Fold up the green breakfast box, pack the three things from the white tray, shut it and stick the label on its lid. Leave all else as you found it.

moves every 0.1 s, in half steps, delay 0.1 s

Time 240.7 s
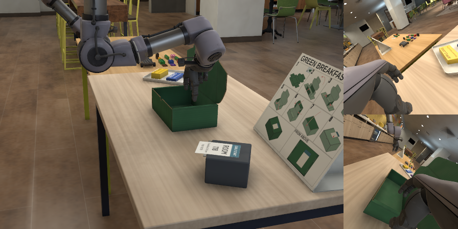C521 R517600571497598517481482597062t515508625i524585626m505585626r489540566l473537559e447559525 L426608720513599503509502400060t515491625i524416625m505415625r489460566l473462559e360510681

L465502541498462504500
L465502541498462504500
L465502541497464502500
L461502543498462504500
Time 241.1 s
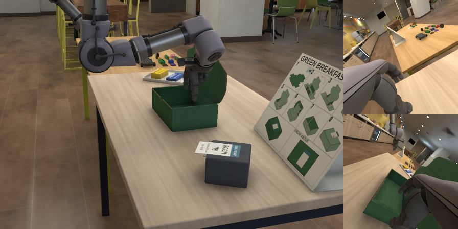C521 R517600571497598517481482597062t515508625i524585626m505585626r489540566l473537559e447559525 L419609729510599504537500407060t515491625i524416625m505415625r489460566l473462559e364506689

L463502542498462504500
L463502539497462502500
L462500540497464502500
L461500543498464504500
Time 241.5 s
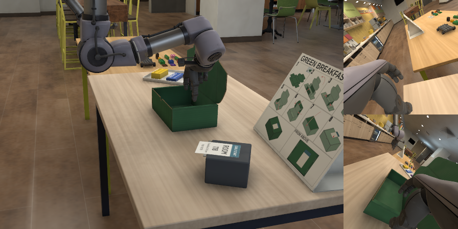C521 R517600571497598517481482597062t515508625i524585626m505585626r489540566l473537559e447559525 L410609738507600504562499422060t515491625i524416625m505415625r489460566l473462559e369501698

L462502540496464505500
L462502540495462503500
L462500540497462502500
L460500541498462504500
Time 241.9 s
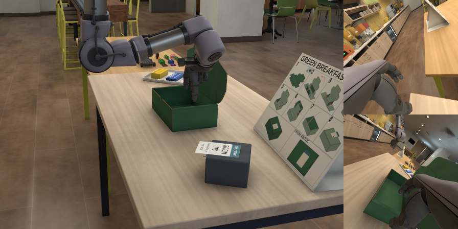C521 R517600571497598517481482597062t515508625i524585626m505585626r489540566l473537559e447559525 L401610747504600503581498442060t515491625i524416625m505415625r489460566l473462559e376498704

L460500541498464504500
L459500539497462502500
L459500539497462502500
L457500541498462504500
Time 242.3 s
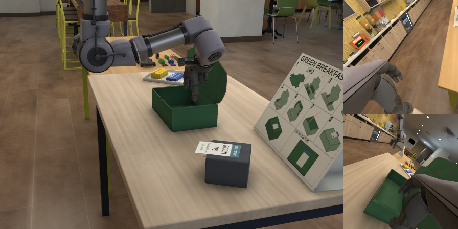C521 R517600571497598517481482597062t515508625i524585626m505585626r489540566l473537559e447559525 L392610756502600502595499468060t515491625i524416625m505415625r489460566l473462559e379500705

L461500536498468504500
L476500521498480501500
hold
hold
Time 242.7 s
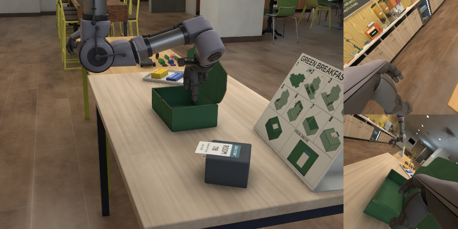C521 R517600571497598517481482597062t515508625i524585626m505585626r489540566l473537559e447559525 L385610763501600500600499491060t515491625i524416625m505415625r489460566l473462559e382507704

hold
B502498495
B507493480
B513487463
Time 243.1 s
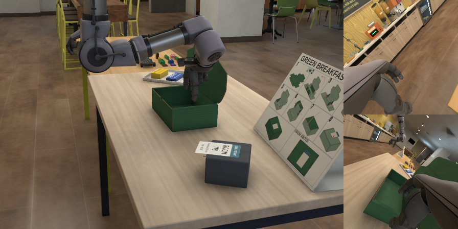C521 R516600570497598517481482597062t515508625i524585626m505585626r489540566l473537559e448559525 L385610763500600500600500491060t515491625i524416625m505415625r489460566l473462559e383507704

Lm500501500 B518484453
L502502499 B518484452
B514487462
B507493481
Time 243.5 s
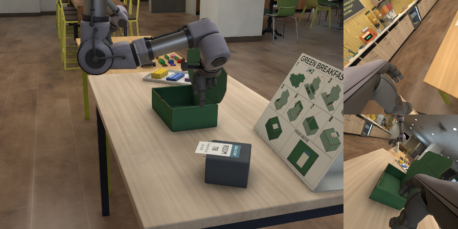C521 R523600554500598518494482598062t515508625i524585626m505585626r489540566l473537559e448559519 L418610763500600500597500478060t515491625i524416625m505416626r489460566l473462559e408507705

B507495492
B515489489
B528480478
B539472469
